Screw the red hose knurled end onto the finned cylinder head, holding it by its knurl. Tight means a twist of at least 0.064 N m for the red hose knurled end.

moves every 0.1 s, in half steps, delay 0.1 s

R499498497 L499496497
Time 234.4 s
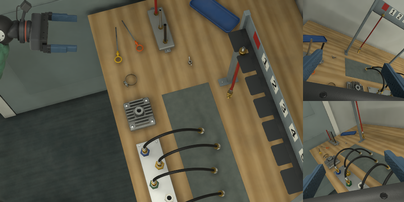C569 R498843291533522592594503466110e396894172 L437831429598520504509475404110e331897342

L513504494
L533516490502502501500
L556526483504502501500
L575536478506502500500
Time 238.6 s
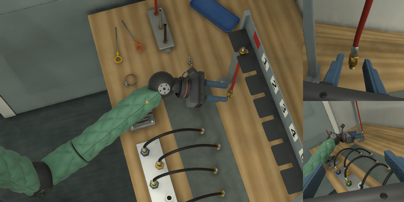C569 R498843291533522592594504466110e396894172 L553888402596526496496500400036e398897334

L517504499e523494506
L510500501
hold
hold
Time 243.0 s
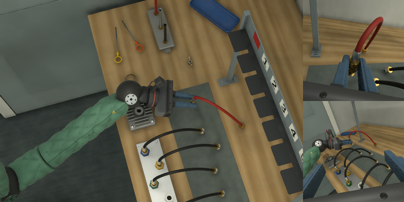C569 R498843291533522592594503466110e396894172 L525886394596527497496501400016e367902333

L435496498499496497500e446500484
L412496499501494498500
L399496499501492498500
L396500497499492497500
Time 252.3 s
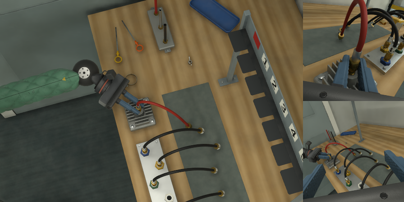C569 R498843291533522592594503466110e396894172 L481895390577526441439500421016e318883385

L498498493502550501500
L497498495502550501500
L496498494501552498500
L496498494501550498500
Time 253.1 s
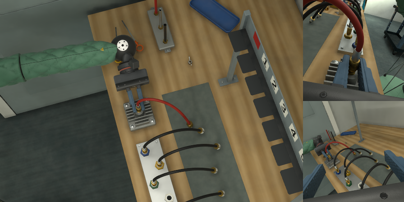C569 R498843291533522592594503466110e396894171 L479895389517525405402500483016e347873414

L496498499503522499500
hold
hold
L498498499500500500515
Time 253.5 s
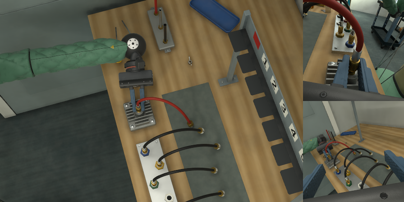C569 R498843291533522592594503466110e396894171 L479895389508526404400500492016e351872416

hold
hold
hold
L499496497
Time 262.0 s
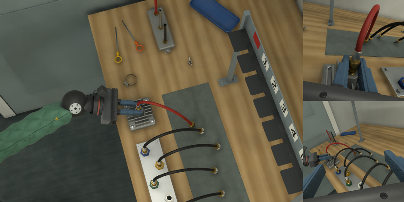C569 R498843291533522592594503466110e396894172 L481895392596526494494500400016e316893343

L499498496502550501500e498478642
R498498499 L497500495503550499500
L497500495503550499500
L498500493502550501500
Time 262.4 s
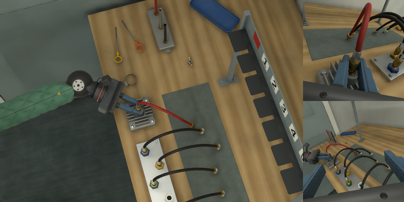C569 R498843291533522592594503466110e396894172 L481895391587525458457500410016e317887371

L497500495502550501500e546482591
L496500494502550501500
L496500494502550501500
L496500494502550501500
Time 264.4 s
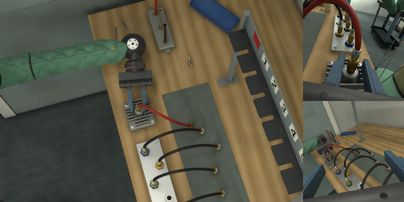C569 R498843291533522592594503466110e396894171 L478895390507525404400500492031e352875413

L503498497502476501500
L501496496500458500500
L503496499501442498500
L504496501501434498500e410536414
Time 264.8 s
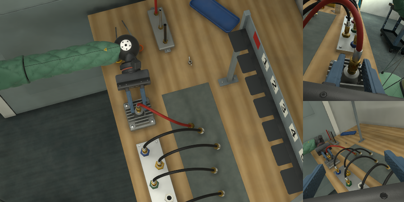C569 R498843291533522592594503466110e396894171 L480895389529526408405500470031e339878405

L504496501500432500500
L504498501498430499500
R501498498 L505498504500430500500
L505498504500432500500e441528384
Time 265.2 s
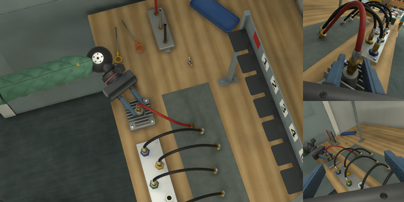C569 R498843291533522592594503466110e396894171 L481895390570526434431500427031e321884383

L503498505501430498500
L501498504501428498500e466530354
L500496506500430500500e480524363
L501496504500440500500e501522363
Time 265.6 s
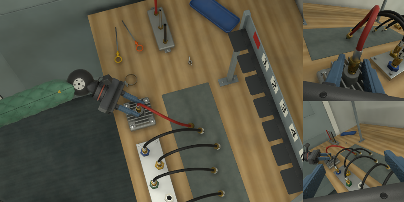C569 R498843291533522592594503466110e396894172 L481895392594526477476500403031e312890355

R498498499 L499496502501452498468
L500498500501468498500
hold
hold
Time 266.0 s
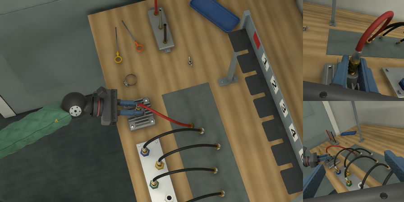C569 R498843290533522592594504466110e396894172 L481895392596526506506500400016e316893332

hold
L498496499500508500500
L499496497500518500500
L499498497500530500500e475482622
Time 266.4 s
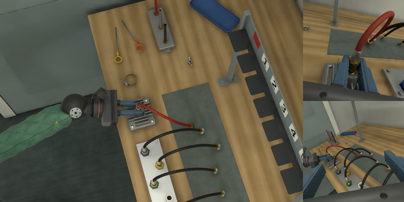C569 R498843291533522592594503466110e396894172 L481895392597526502502500400016e314892340

L499498496500540500500e480474645
L499498496502546501500e491466649
L497498495502550501500
L497498495502550501500
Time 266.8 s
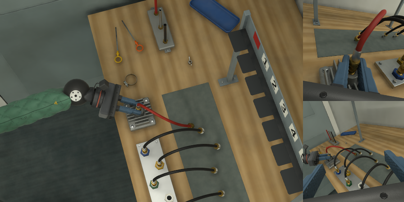C569 R498843291533522592594503466110e396894172 L481895391593526472471500404016e311885371

L498498493502550501500e538480595
L498498493502548501500
L496498492502550501500
L496498492503552499500
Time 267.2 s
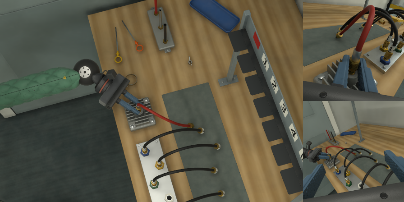C569 R498843291533522592594503466110e396894171 L481895390576526440438499422016e319880391

L496498494501552498500
L496498494500550500500
L494498494502550501500
L494498494501550498500
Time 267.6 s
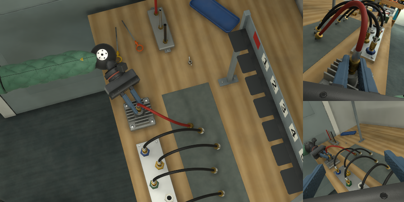C569 R498843291533522592594503466110e396894171 L480895390547526416413499451016e333875407

L494498494501552498500e586484551
L493498496503546499500e583486542
L495498496502536501500
L494498498500524500500
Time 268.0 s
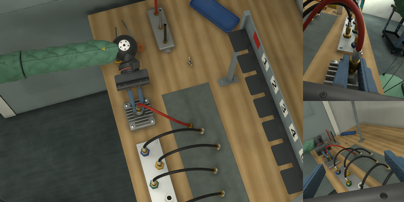C569 R498843291533522592594503466110e396894171 L479895389515526404401500485016e349871417

L494498498501512498500
hold
hold
L496498499502500501515
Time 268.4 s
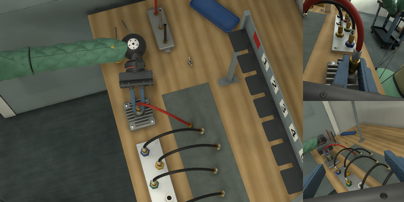C569 R498843291533522592594503466110e396894171 L479895389507525404400500492016e351871418

hold
hold
hold
hold
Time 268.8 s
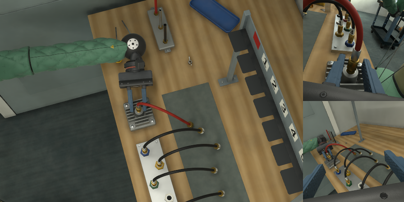C569 R498843291533522592594503466110e396894171 L478895389507526404400500492031e351870418

L501498498500488500500
L501496496500472500500
L501496496500454500500
L504496499501440498500
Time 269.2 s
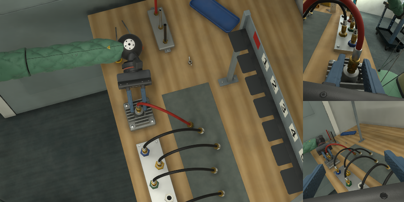C569 R498843291533522592594503466110e396894171 L479895389521526406402500478031e342872414

L504498499501432498500e407534419
L504496501500430500500
L505498504500432500500
L505498504498432499500e428528399
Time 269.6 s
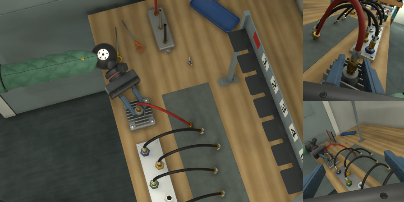C569 R498843291533522592594503466110e396894171 L480895390563527427424500435031e322878396

L505498504498430499500
L503498505501430498500e445528385
L501496504501434498500
L499496504500438500500e477530377
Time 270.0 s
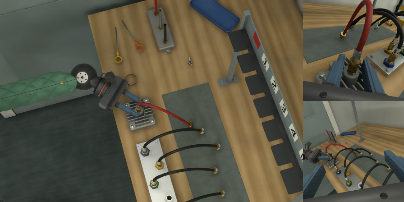C569 R498843291533522592594503466110e396894172 L481896391590526466465500406031e309884372

L499494504500446500500e499534369
L501496503501454498500e521540351
L501498503501466498468e530532371
L500498500500482500500e521516431
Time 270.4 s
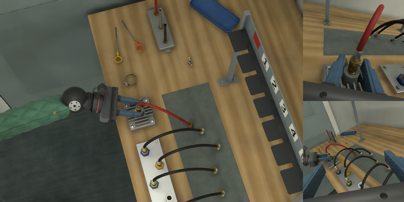C569 R498843291533522592594503466110e396894172 L481895392597526501502500400031e311891345

L499496497
hold
L498496499500504500500
L498496499500516500500
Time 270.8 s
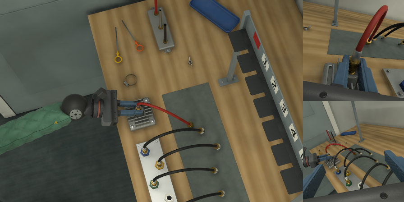C569 R498843291533522592594503466110e396894172 L481895392596526506506500400016e311891344

L499496497500528500500e475468635
L499498497500538500500e484460644
L497498495502544501500e503464627
L497498495502548501500e516466619
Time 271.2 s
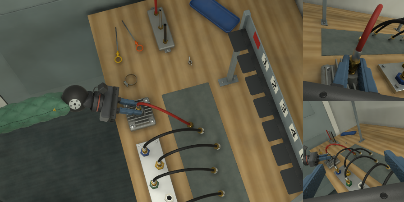C569 R498843291533522592594503466110e396894172 L481895391595526483482499402016e307882373

L497498495502550501500
L498498493502552501500
L496498492502550501500
L496498492502550501500
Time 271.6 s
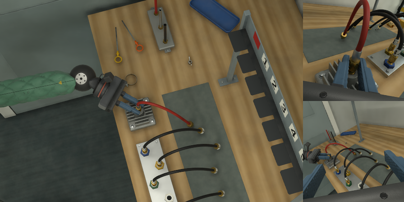C569 R498843291533522592594503466110e396894172 L481895391582526449447499415016e314877394

L496498494503550499500e565486565
L496498494501552498500
L494498494501552498500
L494498494503550499500
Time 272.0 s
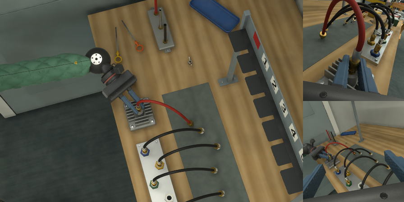C569 R498843291533522592594503466110e396894171 L480895390556526421419499442016e328873408

L494498494502550501500
L494498494500550500500
L493498496501548498500
L493498496501540498500
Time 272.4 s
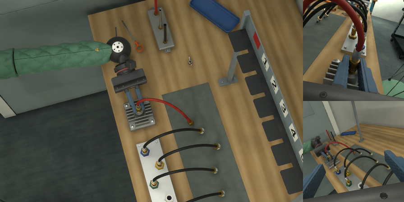C569 R498843291533522592594503466110e396894171 L479895389523525406403499476016e345868420

L492498498501528498500
L494498498
L494498498500504500500
hold
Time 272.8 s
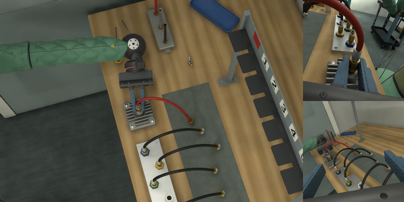C569 R498843291533522592594503466110e396894171 L479895389508525404400500492016e351867422

hold
Le507508492
L497498497e509524473
Le512538458
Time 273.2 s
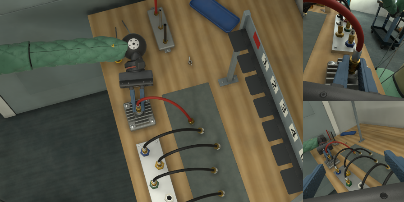C569 R498843291533522592594503466110e396894171 L479895389507525404400500493016e351869420

Le515544448
Le516544444
Le519542443
Le521540444
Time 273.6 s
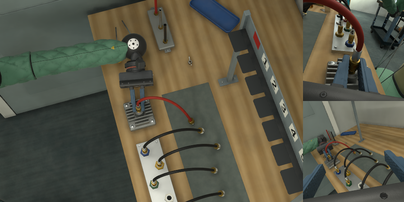C569 R498843291533522592594503466110e396894171 L479895389507526404400500493016e353877409

Le518528458
hold
hold
hold
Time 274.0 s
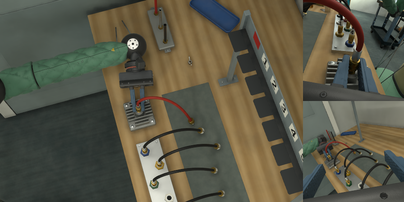C569 R498843291533522592594503466110e396894171 L479895389507526404400500493016e354881404

hold
L497498497500500500515
hold
hold
hold
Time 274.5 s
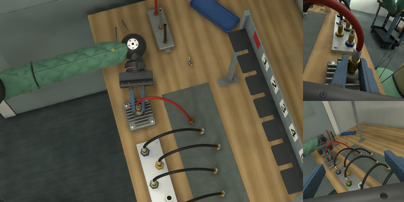C569 R498843291533522592594503466110e396894171 L479895389507526404400500493031e354881404

L498496499501496498500e497498503
L500496500500482500500e470488515
L501496498500464500500
L503496499500448500500
